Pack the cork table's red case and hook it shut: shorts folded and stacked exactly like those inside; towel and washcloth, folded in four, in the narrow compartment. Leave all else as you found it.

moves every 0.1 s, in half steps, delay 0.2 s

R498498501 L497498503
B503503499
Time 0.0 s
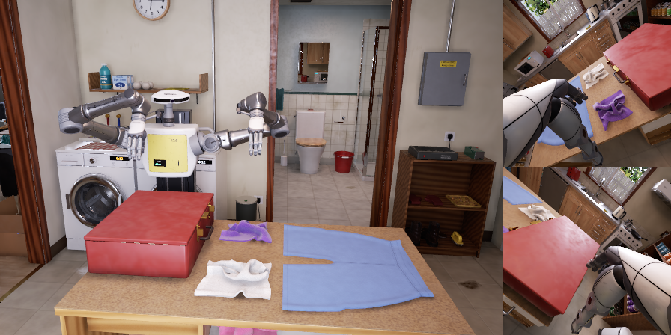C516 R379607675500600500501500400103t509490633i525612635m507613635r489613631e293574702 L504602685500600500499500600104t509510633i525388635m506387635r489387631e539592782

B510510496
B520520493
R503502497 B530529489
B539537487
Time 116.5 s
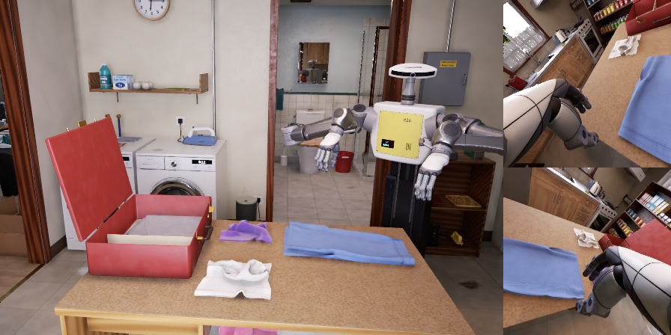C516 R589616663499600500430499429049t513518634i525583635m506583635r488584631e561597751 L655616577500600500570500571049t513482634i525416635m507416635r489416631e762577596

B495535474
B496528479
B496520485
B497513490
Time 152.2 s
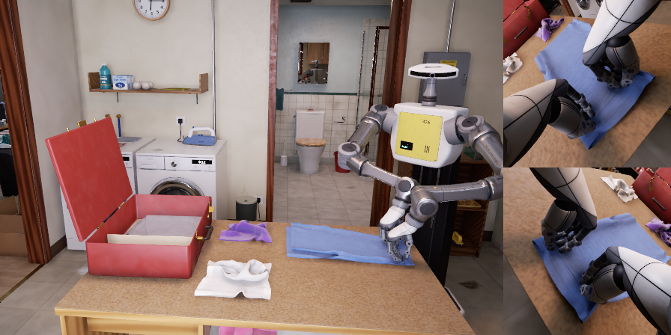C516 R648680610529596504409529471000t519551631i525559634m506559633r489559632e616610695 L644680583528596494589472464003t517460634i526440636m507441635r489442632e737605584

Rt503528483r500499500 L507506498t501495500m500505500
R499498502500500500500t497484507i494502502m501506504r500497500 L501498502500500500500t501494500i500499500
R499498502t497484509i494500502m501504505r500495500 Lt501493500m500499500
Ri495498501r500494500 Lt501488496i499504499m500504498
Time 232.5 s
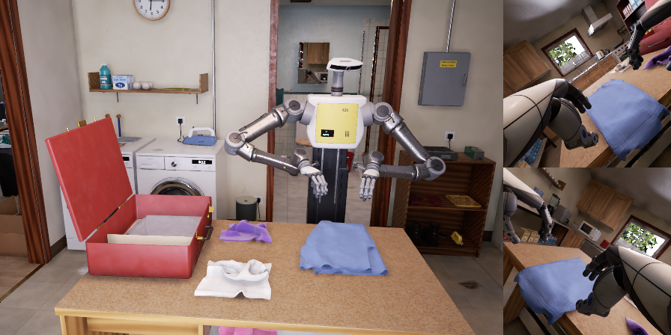C516 R579650676517590461523458412049t513518634i525584636m507584635r489584631e479600740 L632651671481590461529543586049t513482634i525417635m506416635r489416631e733632729

R431446456523522506500 L526444443524488490500
R431446456525522507500e489402487 L526444443524488490500
R429448456525520507500 L526446443521488491500
R429448456524522504500 L527446441521488491500
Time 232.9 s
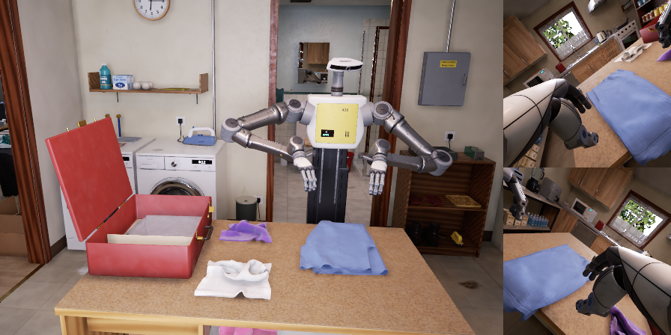C516 R564640667509596475510474404049t513518634i525584636m507584635r489584631e475581737 L638640659490597476523526594049t513482634i525417635m506416635r489416631e732619715

R431448456524522504500 L529446442523488492500
R431448456523522506500 L527446441523488492500
R435452457523520506500 L525450447521488491500e483438456
R459468474513512504500 L515466467
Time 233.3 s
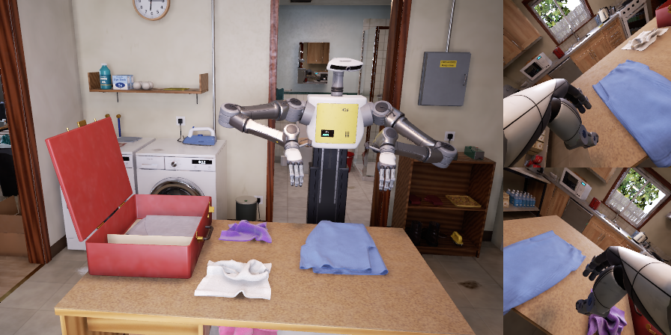C516 R549630658503600491496492400049t513518634i525584636m507584635r489584631e475565737 L643630647497600492516509598049t513482634i525417635m506416635r489416631e730606705

R486484492 L508484488505498497500
R499496504499502502500
L501498504
R501500502
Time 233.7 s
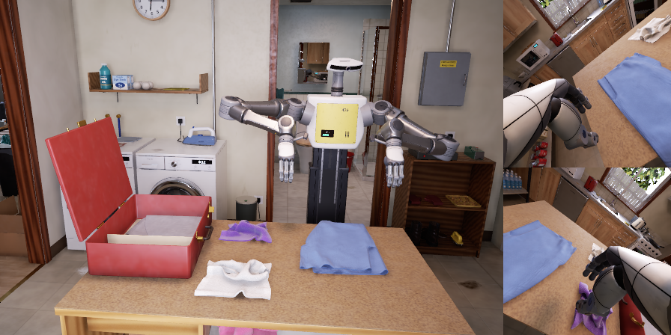C516 R542625654501600500489500401049t513518634i525584636m507584635r489584631e476561736 L646625641500600500512500599049t513482634i525417635m506416635r489416631e728600701

hold
hold
R502500501
R502500501 L499500502
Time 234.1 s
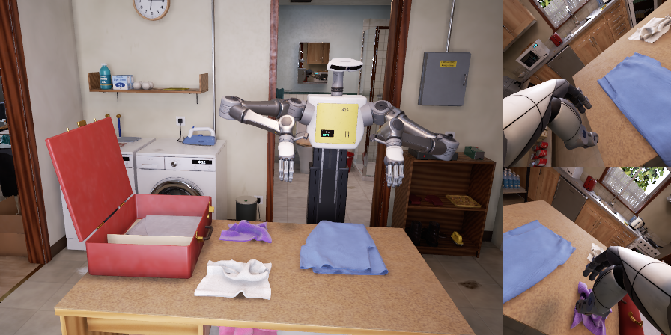C516 R542625654500600500488500401049t513518634i525584636m507584635r489584631e476561736 L646625641500600500512500599049t513482634i525417635m506416635r489416631e728600701

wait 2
L501498502
hold
B503500500
B512499500
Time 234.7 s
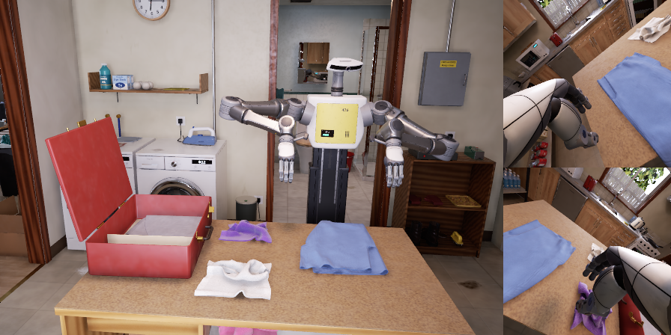C516 R542625653500600500488500401049t513518634i525584636m507584635r489584631e476561736 L646625641500600500512500599049t513482634i525417635m506416635r489416631e728601701

B524497501
B535496501
R498506493 B542495501
B544495501
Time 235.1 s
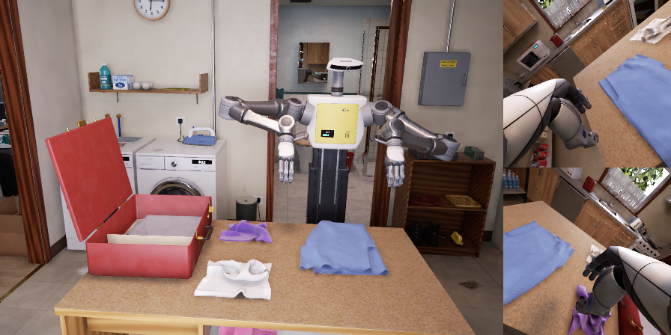C516 R541625646500600499488499401049t513518634i525584636m507584635r489584631e475561727 L645625634500600500512500599049t513482634i525417635m506416635r489416631e726601693

B541495501
B532496500
B521498500
hold
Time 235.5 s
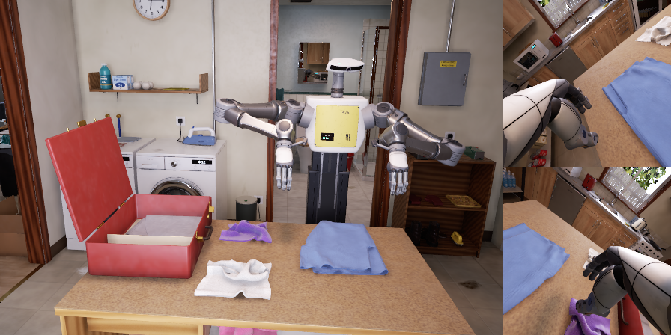C516 R537626628500600500488500401049t513518634i525584636m507584635r489584631e471561711 L641625616500600500512500599049t513482634i525417635m506416635r489416631e723601677

hold
hold
hold
hold
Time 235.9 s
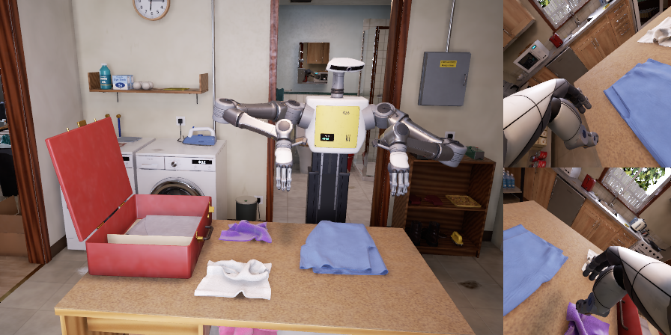C516 R537625628500600499488499401049t513518634i525584636m507584635r489584631e471561709 L642624616500600500512500599049t513482634i525417635m506416635r489416631e723600675

hold
hold
hold
L489514487500512500500t500499500i500501500m500501500
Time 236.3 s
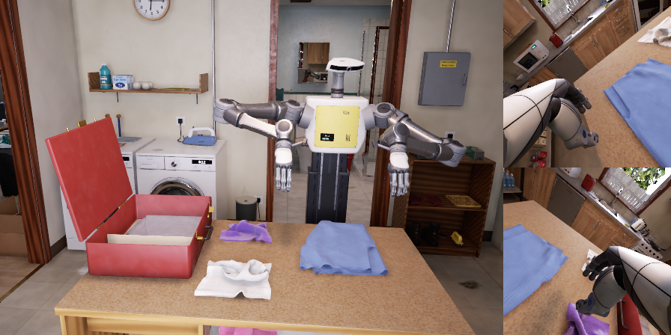C516 R537626626500600500488500401049t513518634i525584636m507584635r489584631e471561709 L641625615500600500512500599049t513482634i525417635m506416635r489416631e723601675

R501498502 L476532468500526500500r500501500
L466542457498532499500t500495500i500502500m500501500
L467542455498534499500t500499500m500502500r500502500
L468542458498534499500
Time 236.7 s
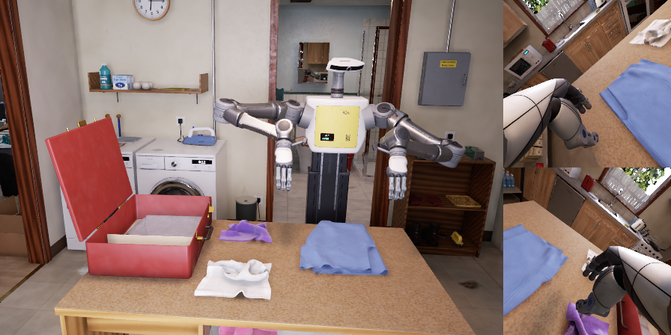C516 R537625627500600500488500401049t513518634i525584636m507584635r489584631e471561709 L637630609501600500526500597046t514480634i525418635m506417635r489417631e721602674

L468538460498532499500t500501500i500501500r500502500
L468538460498532501500t500499500r500501500
L468540460498532501500i500501500m500501500r500501500
L468540458498532501500t500496500i500502500r500501500
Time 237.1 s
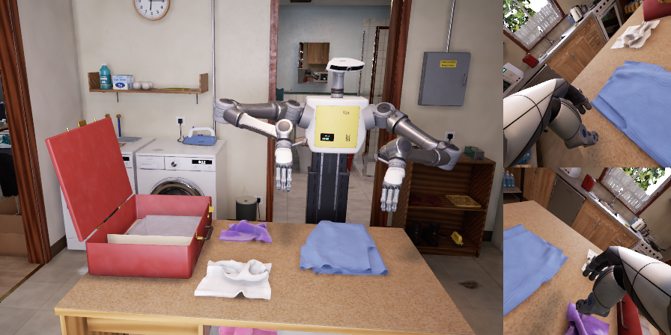C516 R537625627500600500488500401049t513518634i525584636m507584635r489584631e471561709 L630639600502600500547500588044t514480634i525419635m506419635r489419631e715604671

L468540458498534499500t500499500i500501500m500501500r500502500
L468540458498534499500t500496500i500502500m500501500r500501500
L468540458498532501500t500499500m500502500r500501500
L468540460498532501500r500501500
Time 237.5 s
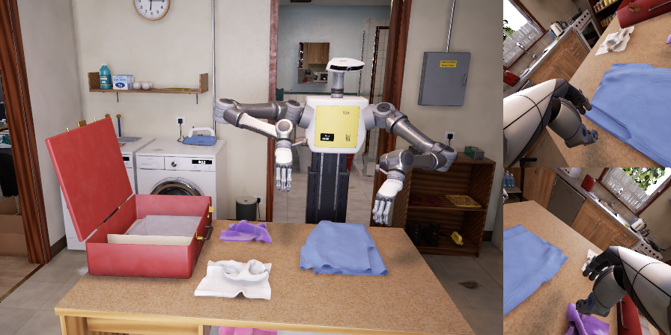C516 R537625627500600500488500401049t513518634i525584636m507584635r489584631e471561709 L624648591502600499567499575040t514477634i525421635m506420635r489420631e708604667

L468538458496532501500i500501500
L469538460496532499500m500501500r500501500
L473538463498530499500
L477538469498520499500
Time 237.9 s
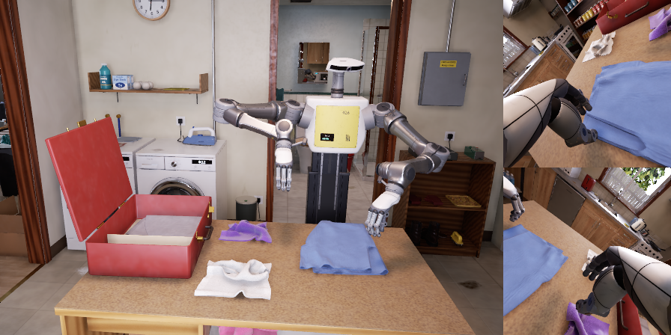C516 R537625627500600500488500401049t513518634i525584636m507584635r489584631e471561709 L617656583502600497582500557038t514476634i525422635m506422635r489421631e696603663

L481538472
L486538477
L487536480
L490536483
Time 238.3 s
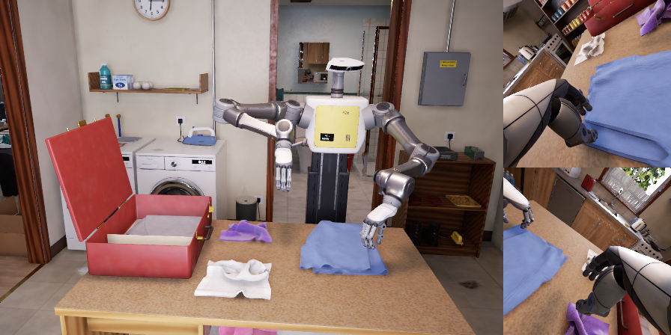C516 R537625627500600500488500401049t513518634i525584636m507584635r489584631e471561709 L612665576502600497587500550038t514476634i525422635m506422635r489421631e684604660

L492532485
L494530490
L497524495
L500520500
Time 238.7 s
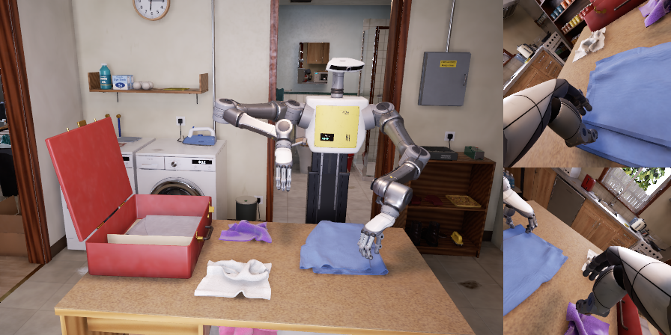C516 R537625627500600500488500401049t513518634i525584636m507584635r489584631e471561709 L610672572502600497587500550038t514476634i525422635m506422635r489421631e675606660

L501518502
L501518502
L503516503
L501510504
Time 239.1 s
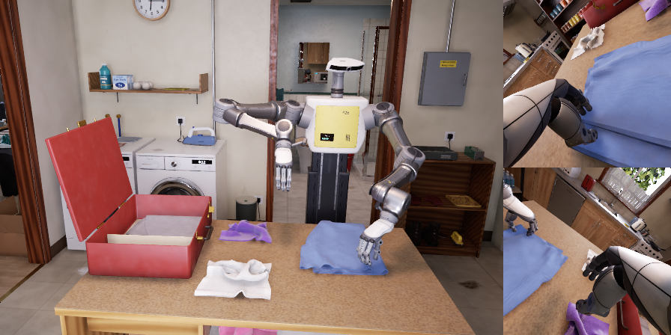C516 R537625627500600500488500401049t513518634i525584636m507584635r489584631e471561709 L610677572502600497587500550038t514476634i525422635m506422635r489421631e671607660

hold
hold
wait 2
L503496505
L504494507
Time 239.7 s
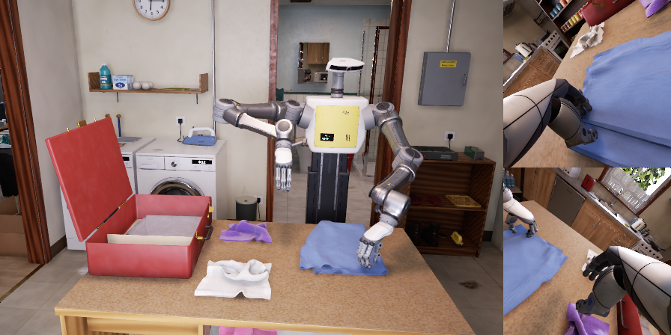C516 R537625627500600500488500401049t513518634i525584636m507584635r489584631e471561709 L610679572502600497587500550038t514476634i525422635m506422635r489421631e670608661

hold
hold
hold
hold
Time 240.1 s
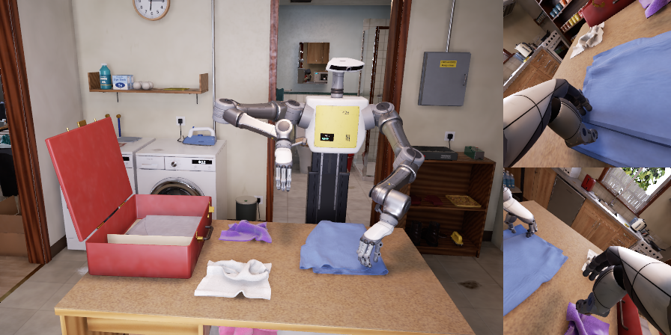C516 R537625627500600500488500401049t513518634i525584636m507584635r489584631e471561709 L610678572502600497587500550038t514476634i525422635m506422635r489421631e672608661

L503498505
L503500505
hold
L503500505
hold
L503500505
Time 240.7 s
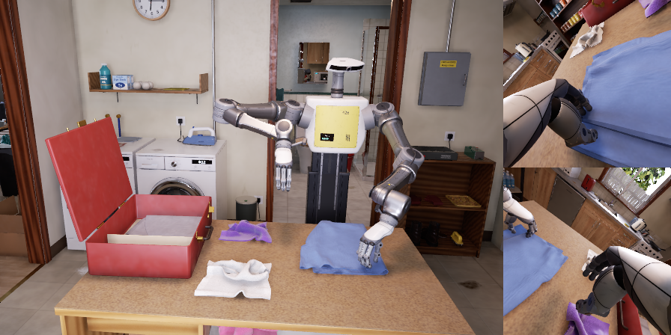C516 R537625627500600500488500401049t513518634i525584636m507584635r489584631e471561709 L610679572502600497587500550038t514476634i525422635m506422635r489421631e671608661

L501500502
hold
L501498504
L503500505
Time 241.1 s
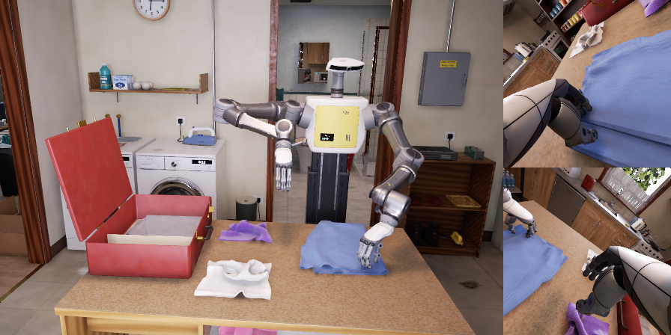C516 R537625627500600500488500401049t513518634i525584636m507584635r489584631e471561709 L610679572502600497587500550038t514476634i525422635m506422635r489421631e671608661

hold
hold
L503498505
hold
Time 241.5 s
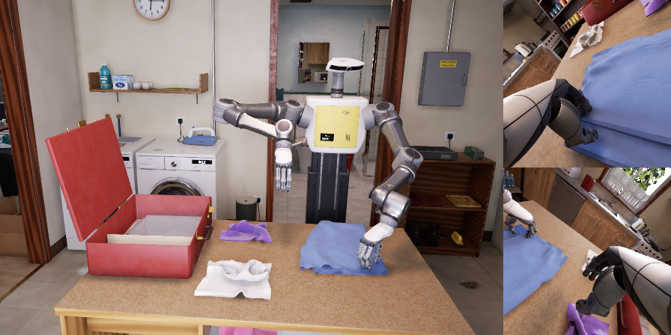C516 R537625627500600500488500401049t513518634i525584636m507584635r489584631e471561709 L610680572502600496587500550038t514476634i525422635m506422635r489421631e670608661

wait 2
Lt500498500i500502500m500502500r500502500
L503500505t500495499m500501500r500506500
Lt500499500i501500500r500501500
Lt500498500i500503500m500503500r500502500
Lt500492498i500505499m500503499r500504500
L503500503t500499500i500501500m500501500r500501500
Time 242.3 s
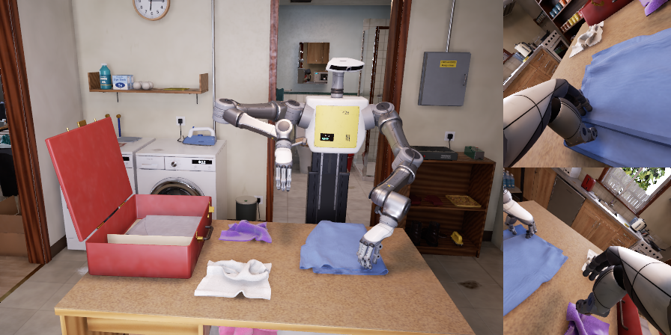C516 R537625627500600500488500401049t513518634i525584636m507584635r489584631e471561709 L610680572502600496587500550034t515474634i525424635m506423635r489425631e670608661

Lt500499500i500501500m500501500r500501500
L503500505t500492498i499505499m500503499r500503500
L503500505t500500501i500501500m500501500r500501500
Lt499501500r500501500
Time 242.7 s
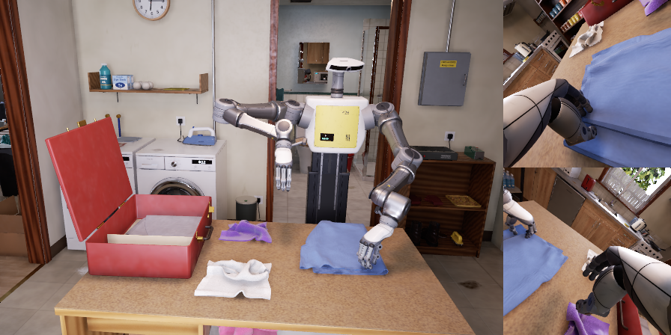C516 R537625627500600500488500401049t513518634i525584636m507584635r489584631e471561709 L610680572502600496587500550025t516468633i525428635m506426635r489428631e670608661

Lt500494499i500504500m500502500r500502500
L503500505t500501501i500500501m500501501r500499500
Lt499503501r500501500
Lt500494499i500505499m500503500r500504500
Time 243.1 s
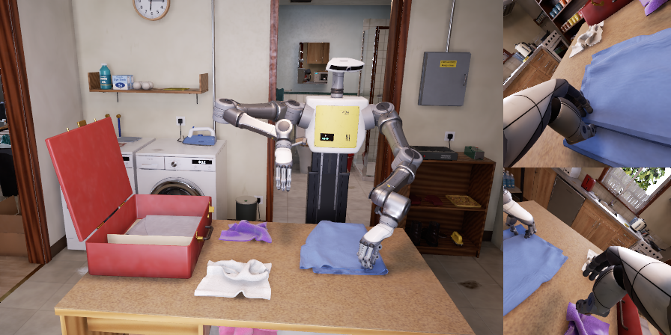C516 R537625627500600500488500401049t513518634i525584636m507584635r489584631e471561709 L610680572502600496587500550020t516465633i525429635m506428635r489430631e670608661

Lt502481494i499511497m500506498
L503502503t500501500i500501500m500501500r500499500
Lt499507502i500500501m500502501r500499500
L503500505t499502501i500499500m500500501r500503500
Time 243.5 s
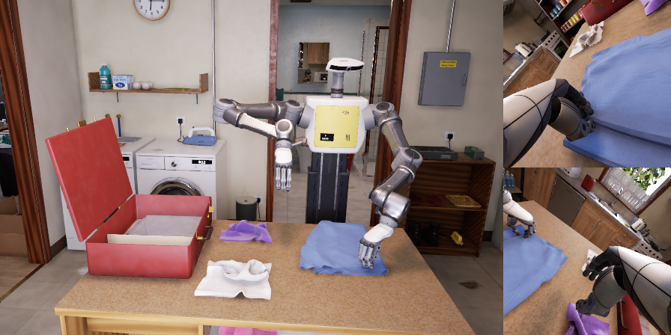C516 R537625627500600500488500401049t513518634i525584636m507584635r489584631e471561709 L610681572502600496587500550008t517458631i524435634m506431634r489433631e670608661

L503500505t501487497i500505499m500503499
Lt502481494i499508498m500505498r500504500
Lt501481493i499510497m500506498
L503500505t500488495m500505499r500502500
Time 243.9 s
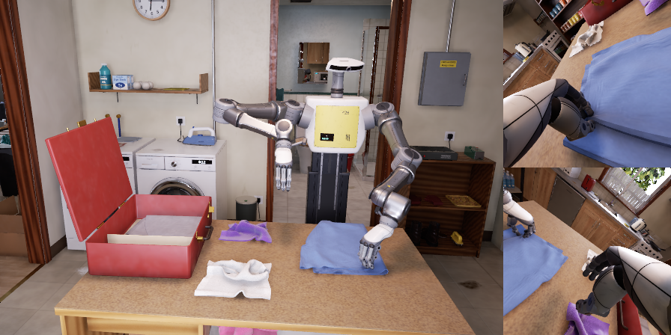C516 R537625627500600500488500401049t513518634i525584636m507584635r489584631e471561709 L610681572502600496587500550002t518454631i524438634m507434634r489436631e669608661

Lt501483492i499511496m500506498r500502500
Lt501483492r500502500
Lt502475487i498516494m499508497
L500502506t503473486i497517493m499509497r500501500
Lt503470483i497519491m499510496r500502500
Lt504469482i497520491
L503500505t504469482i496521491m500510495r500502500
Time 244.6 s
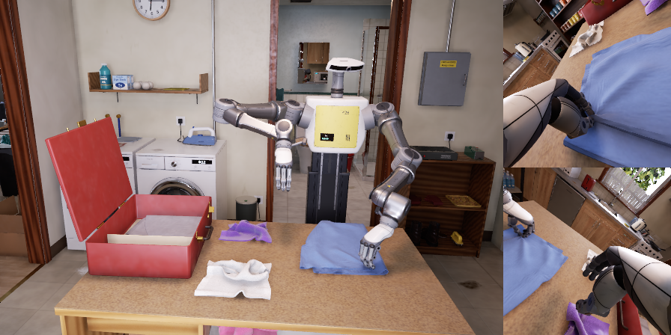C516 R537625627500600500488500401049t513518634i525584636m507584635r489584631e471561709 L610681572502600496587500550000t518453631i525438634m506438634r489439631e669608661

Lt504469483
Lt504469482r500501500
L502502507t504469482m499510496r500501500
Lt504469482i493521491m499511496r500501500
L501502504t504469482
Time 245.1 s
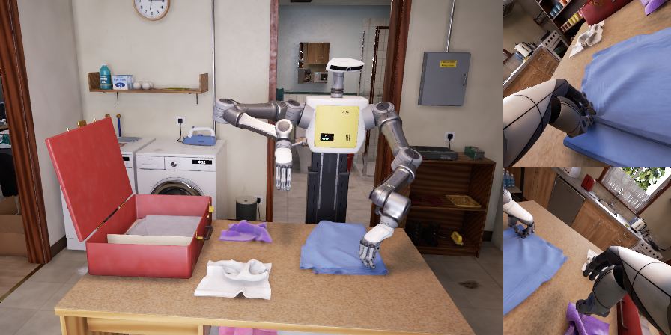C516 R537625627500600500488500401049t513518634i525584636m507584635r489584631e471561709 L610681572502600496587500550000t519451631i529439634m507439634r489441631e670608661

Lt504469482i496523490r500501500
Lt504470482i502525489
Lt504469482
Lt503470483r500501500
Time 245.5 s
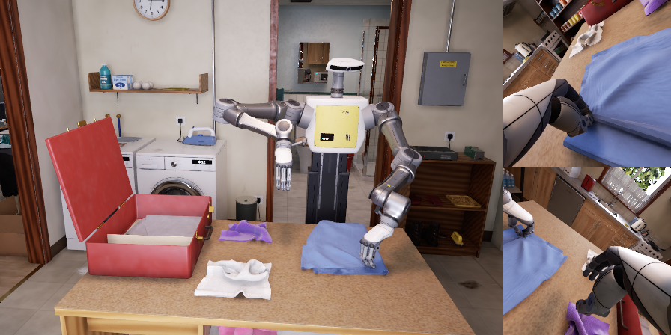C516 R537625627500600500488500401049t513518634i525584636m507584635r489584631e471561709 L610680572502600496587500550000t519449630i522437635m506442634r489443631e669608661

Lt503470483i497525489m500509496
Lt503470482
L503496505t503470482m499510495
L503492505t504470482i497526488r500501500
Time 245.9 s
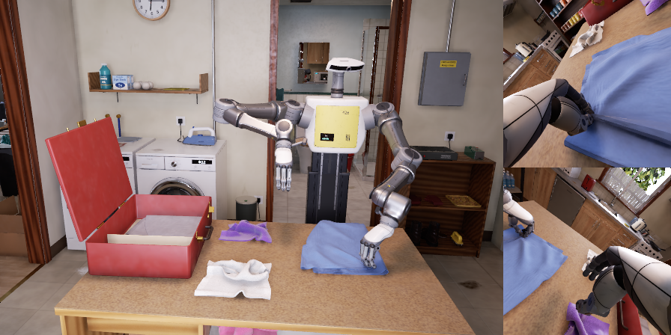C516 R537625627500600500488500401049t513518634i525584636m507584635r489584631e471561709 L610680572502600496587500550000t519448631i523437636m507441634r489444631e669608661

L503488505t504470482
L505484505502500501500t504470482
L505480504t503470482
L503480503t503470482
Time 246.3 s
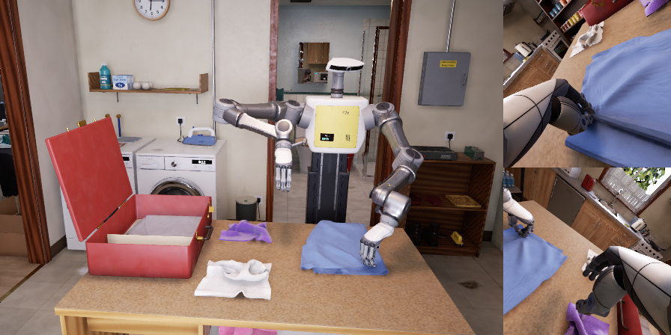C516 R537625627500600500488500401049t513518634i525584636m507584635r489584631e471561709 L611679572502600497587500550000t519448631i526437636m505442634r489445631e671608661

L507484504t503470481
L516490502t503470481m500509495
L523494500t503470481
L525496499t503470482
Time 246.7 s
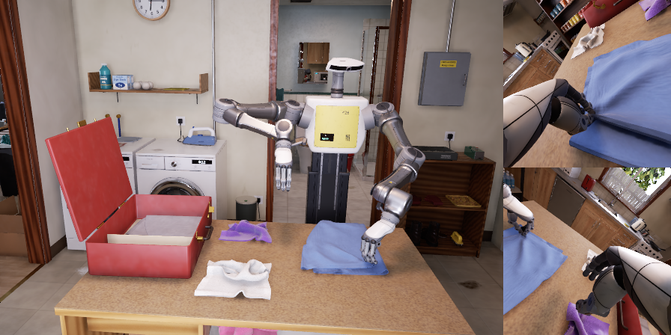C516 R537625627500600500488500401049t513518634i525584636m507584635r489584631e471561709 L612676572502600497587500550000t519447631i527438636m505442634r489445631e673607660

L525496499t503470482
L525496501t503470482
L525496501t503470482
L525496501t503470482
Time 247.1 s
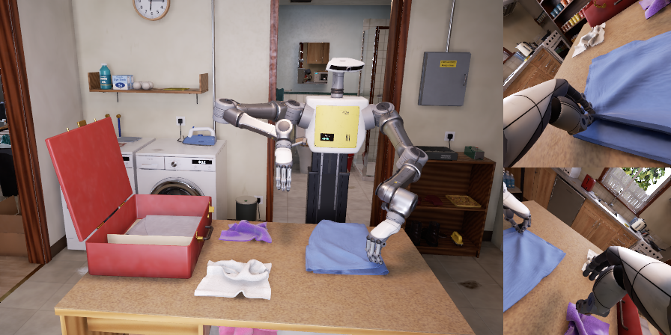C516 R537625627500600500488500401049t513518634i525584636m507584635r489584631e471561709 L616676571502600497587500550000t519447631i527438636m505442634r489445631e675607660

L525496499t503470482r500501500
L523496498t503470481m501510495
L520500501t503470481
L513504504t503470481
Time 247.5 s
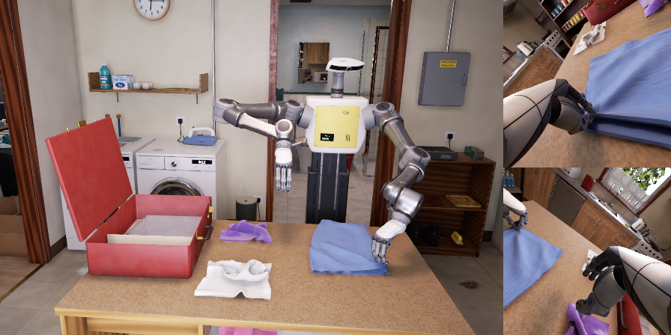C516 R537625627500600500488500401049t513518634i525584636m507584635r489584631e471561709 L621676570502600497587500550000t519447631i527438636m506442634r489445631e678607661

L507510504t504470481
L505512504t504470481
L505510505t504470481
Lt504470481
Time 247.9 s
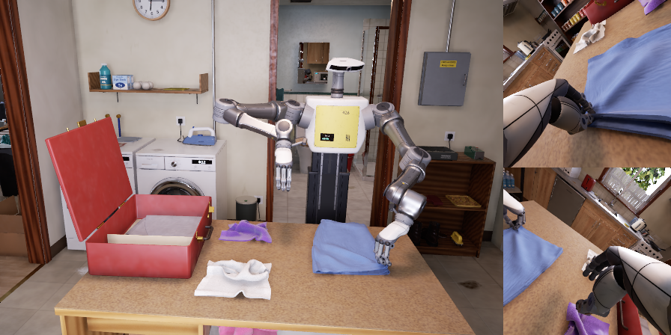C516 R537625627500600500488500401049t513518634i525584636m507584635r489584631e471561709 L623678570502600498587500550000t519447631i527438636m507442634r489446631e678607661

Lt504470481
Lt504470481
Lt504470481
Lt503474484i494523489m499508496r500498500
Lt500492495i496511495m499499499r499492501
Lt497515502i498496499m500490501r500485501
Lt496523504i498491500m501486502r500489499
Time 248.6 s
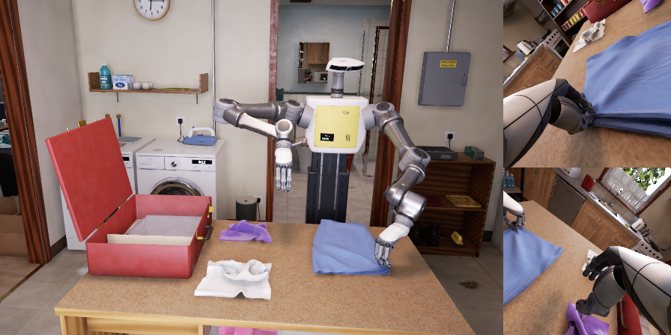C516 R537625627500600500488500401049t513518634i525584636m507584635r489584631e471561709 L623679570502600497587500550000t519447631i527438636m506442634r489444631e678608661

Lt496525504i499491500m501487502r500490499
Lt498513502m500494501
Lt499503500i500498500m500499500
hold
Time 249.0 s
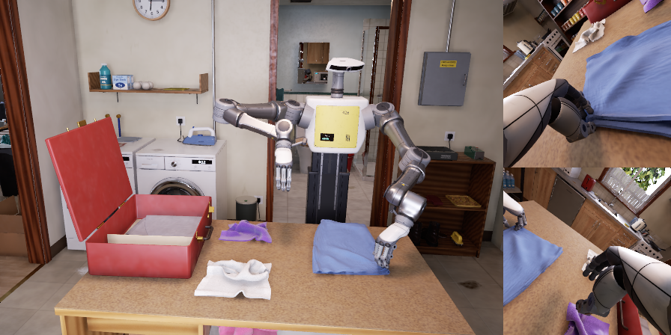C516 R537625627500600500488500401049t513518634i525584636m507584635r489584631e471561709 L623679570502600497587500550026t515470634i525429635m507428635r489429631e678608661

Li500501500
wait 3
L503484503i500499500
L505472505t500502500i500498500m500499500r500498500
R503498503 L506462508498500499500
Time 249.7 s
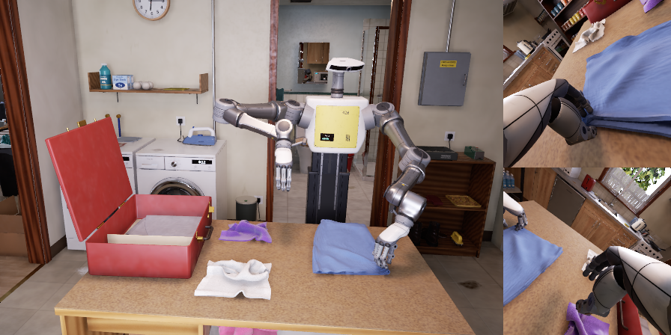C516 R537625627500600500488500401049t513518634i525584636m507584635r489584631e471561709 L623679570502600497587500550026t515471634i525429635m507428635r489427631e678608661

R507500506t500499500i500501500m500501500r500501500 L511460513m500498500
R510502509498498499500 L517456521499490502500t500502500i500497500m500497500r500498500e554492507
R513504512496494501500t500499500 L521454529499478504500t500501500i500498500m500498500r500499500e574496516
R515504514496494501500t500498500i500501500m500501500r500501500 L525450538498472506500t499503500i500496500m500497500r500497500
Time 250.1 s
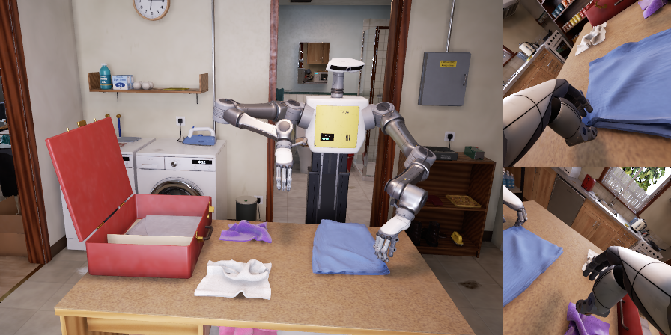C516 R538626627500600499489499401050t513518634i525584636m507585635r489585631e471562709 L625670572502600497585500552031t515473634i525426635m507425635r489425631e688606662

R516506517496494501500 L526446542498470508500t500502500i500499500m500499500r500499500
R516506519496494501500t500498500i500502500m500502500r500502500 L528444543498470506500t499504500i500496500m500496500r500496500
R516508517496494501500i500501500m500501500 L528446543498470506500t500501500i500499500m500499500r500499500
R516506517496494501500t500498500i500502500m500502500r500502500 L526446542498472506500t499504500i500496500m500496500r500496500
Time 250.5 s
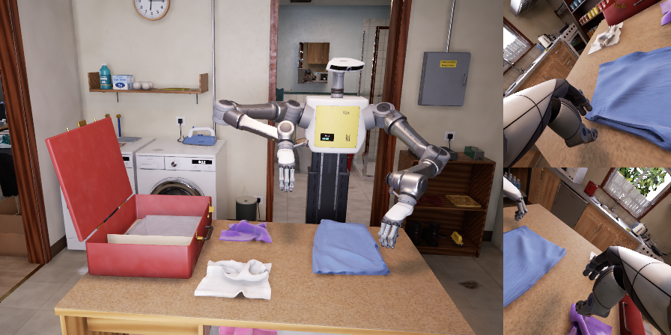C516 R541627630500600496493496400053t513516634i525585636m507586635r489586631e470564710 L630660580499600495573504569037t514476634i525423635m507423635r488422631e705607667

R518508517496494501500m500501500 L526448542498472506500t500501500i500499500m500499500r500499500
R517508519494492500500t500498500i500502500m500502500r500502500 L525450546498472506500t499504500i500496500m500496500r500496500
R519510522494492498500 L524456554499472504500t500501500i500499500m500499500r500499500
R520510526494494500500i500501500 L521462566497478503500t499504500i500496500m500496500r500496500
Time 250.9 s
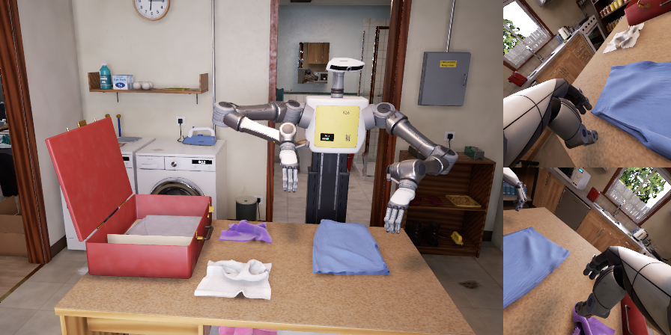C516 R544629633500600492498492400057t513514634i525587636m507588635r489588631e470566710 L635649588496600492557509582043t514479634i525419635m507419636r488419631e715609674

R520512533492494500500 L518470576495484505500t500501500i500499500m500499500r500499500
R523512537490494499500 L518480586493486504500t499504500i500497500m500497500r500496500
R524514540490494499500 L516486594493488504500t500501500i500499500m500499500r500499500
R524514540490492499500 L513486595493488502500t499503500i500497500m500497500r500497500
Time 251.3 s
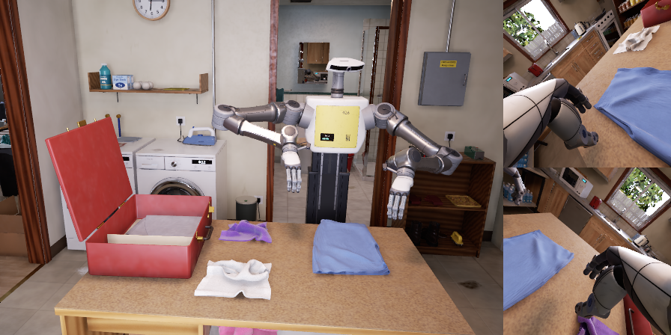C516 R548631639501599487503487401058t512513634i525588636m507588635r489589631e469570712 L639642603494599487545514588049t513482634i525416635m507416636r488416631e725613682

R522514539492492500500e498524506 L515488595493488502500t500501500i500499500m500499500r500499500
R522514541492492500500e498522506 L513488595493488502500t500503500i500497500m500497500r500497500
R525514538490494499500e501512498 L514488593493488504500t500501500i500499500m500499500r500499500
R529514531492494498500e514456471 L511490574495492503500t500503500i500498500m500498500r500497500
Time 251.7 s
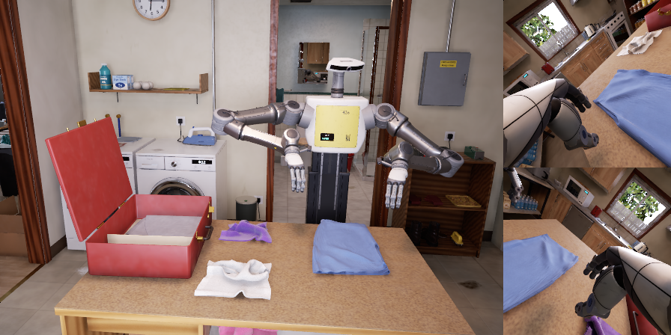C516 R553634646502598480508480402058t512513634i525588636m507588635r489589631e468576714 L641639622493598480536521591054t513484634i525414635m507414636r488413631e731618693

R518508524496496499500e526388451 L510492555496494501500i500498500
R507504519498498501500e535378449 L509496544498494499500
R503506518498498501500e536404458 L507498543498494501500
R502502515498498499500e528440473 L504492532
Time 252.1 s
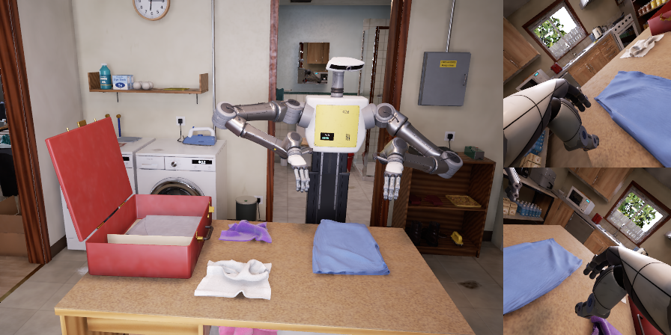C516 R557637651503597475511475404058t512513634i525588636m507588635r489589631e470567709 L643638633492597476531525592058t512487634i525412635m507412636r488411631e734621699

Re514470487 L501496519
R499498504
hold
L500500500
